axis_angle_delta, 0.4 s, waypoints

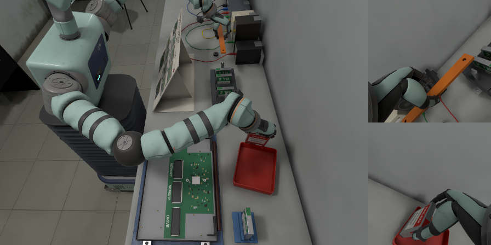R 708 -280 128, 1 24 -97, 97 -23 -5, 45, tips 13 -1 105, 12 77 106, 5 38 53. L 612 234 156, 0 0 -100, -100 -2 0, 17, tips 13 -23 104, 19 -54 105, 5 -53 106. Base. Camera 532 -664 743, -10 58 -81, 99 4 -9

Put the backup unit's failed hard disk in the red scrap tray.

right position: 0.8 -2.6 -1.1; rotation: 0.48 -0.26 -0.84 2.0; gripper: 3.0; thumb: 0.0 1.3 0.1; index: 0.1 -1.4 0.1; middle: 0.0 0.0 0.0
left position: 0.0 0.0 0.0; gripper: 0.2; thumb: 0.0 -1.2 -0.3; index: -0.1 0.5 -0.2; middle: -0.1 0.6 -0.2
base: 0.0 0.0 0.0
